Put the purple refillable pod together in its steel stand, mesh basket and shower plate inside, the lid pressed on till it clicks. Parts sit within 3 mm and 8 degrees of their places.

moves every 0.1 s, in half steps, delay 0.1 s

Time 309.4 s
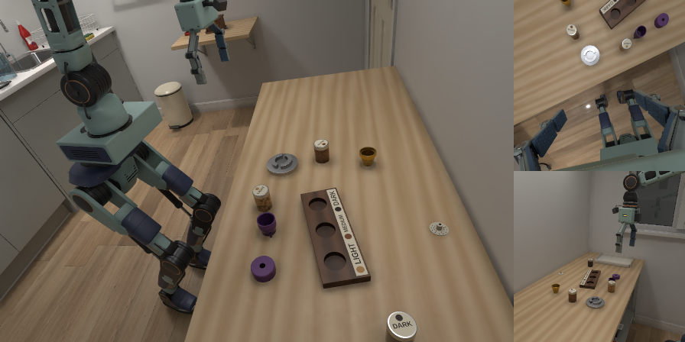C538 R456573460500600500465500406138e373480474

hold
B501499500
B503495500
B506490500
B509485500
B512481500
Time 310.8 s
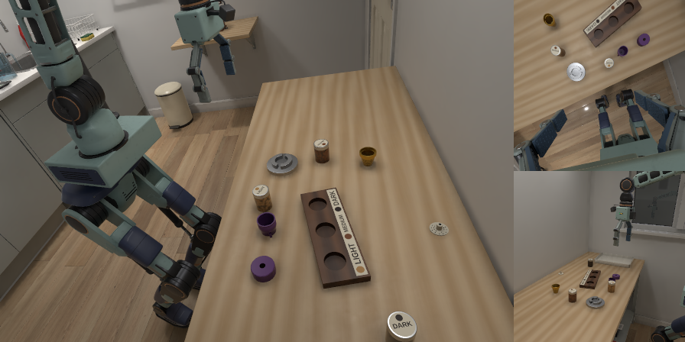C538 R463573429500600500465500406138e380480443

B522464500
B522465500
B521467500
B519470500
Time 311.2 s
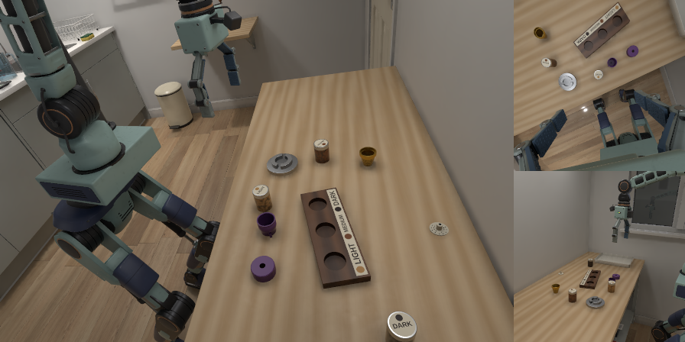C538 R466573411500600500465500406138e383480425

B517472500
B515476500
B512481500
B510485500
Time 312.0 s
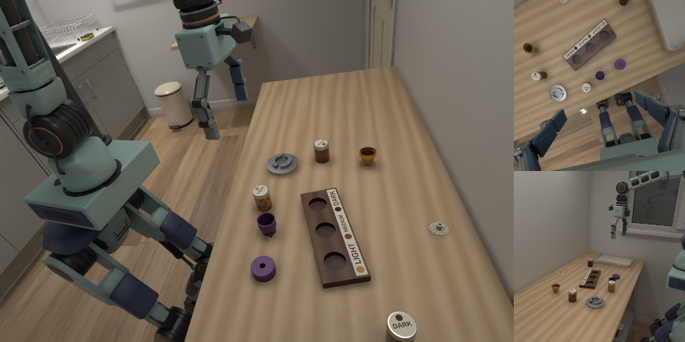C538 R471573391500600500465500406138e388480405

hold
hold
hold
R502516499499492498460
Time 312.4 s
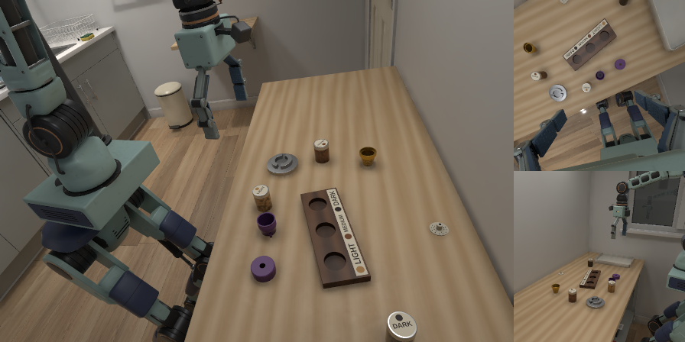C538 R470573391500600500465500406138e387480405

R503536497499484494460
R504556494499476492460
R506566493498470490460
R506574493498466490460
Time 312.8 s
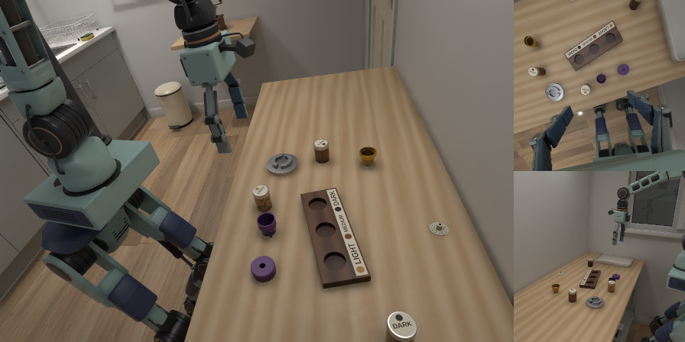C538 R471582390504600499479500402109e388480405

R505574491497466488462
R505574491499468487500
R506574493502468488500
R508574492502466488500
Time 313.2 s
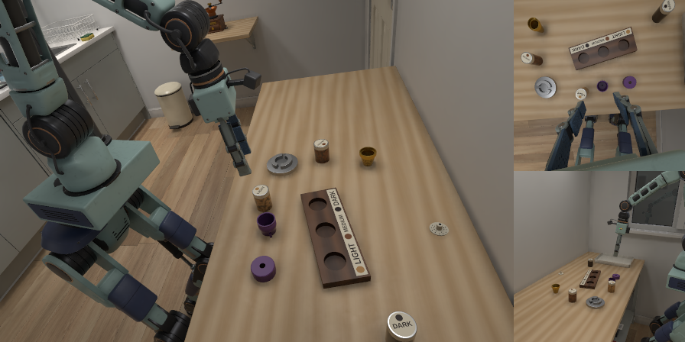C538 R473599389512599501505500400064e392481403

R505574491502466488500
R505574491502466488500
R506576493502466488500
R506576493503468488500
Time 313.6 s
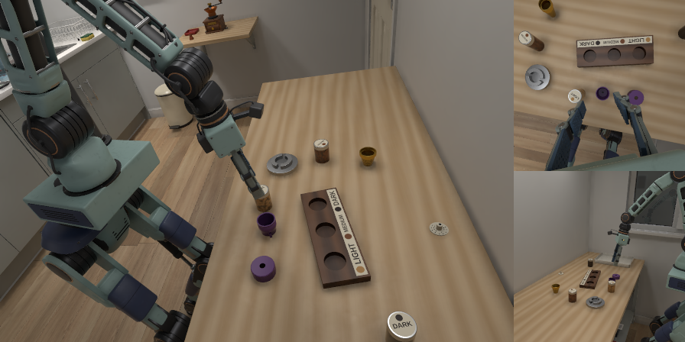C538 R474615387520598506530500405064e400483399

R506576493504470489500
R505564496503478492500
R502552499502486495500
R500532500
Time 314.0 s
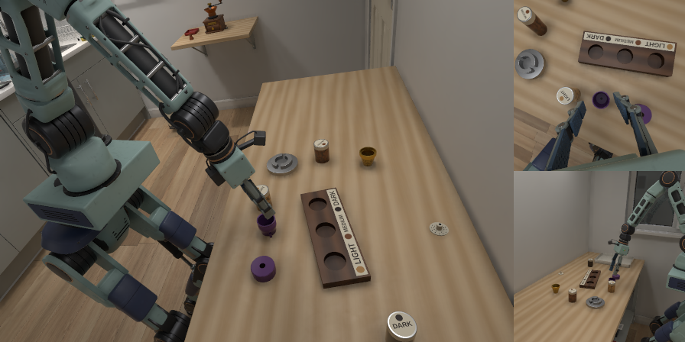C538 R475630386524596513547500412064e410490387

R500516500500498500500
R500506500
R500502500
hold
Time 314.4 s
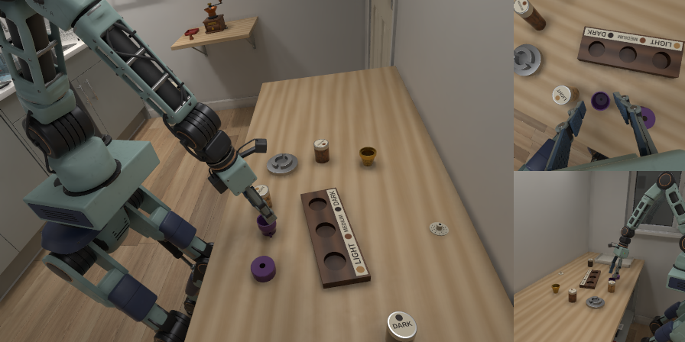C538 R475635386524596514550500413064e413492383

hold
R500512500502500495500
R500526500505500491500
R499536498
R500536500503500497500
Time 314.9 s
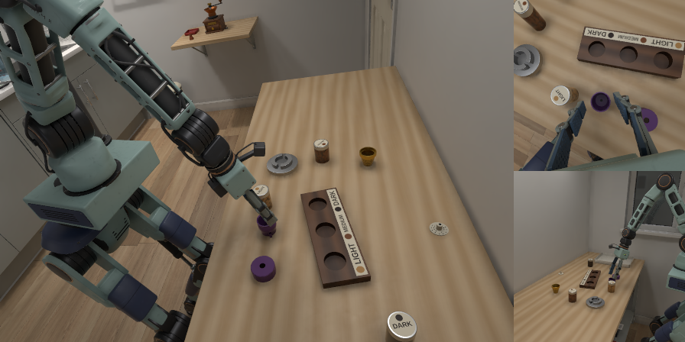C538 R475637386527595515550500413064e414494378

R500532500
R499524498
R500514500
hold
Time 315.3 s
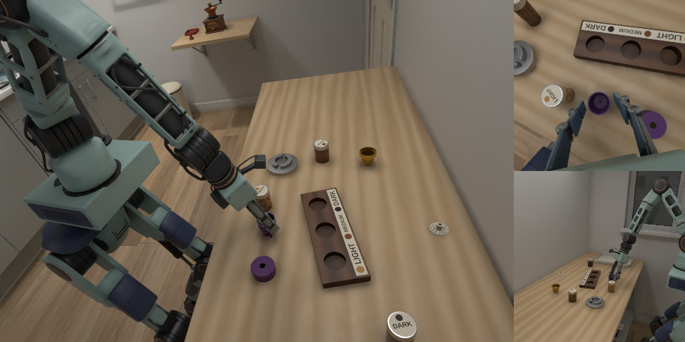C538 R475644385528595516550500413064e417499371

hold
hold
R500500500500500500476
hold
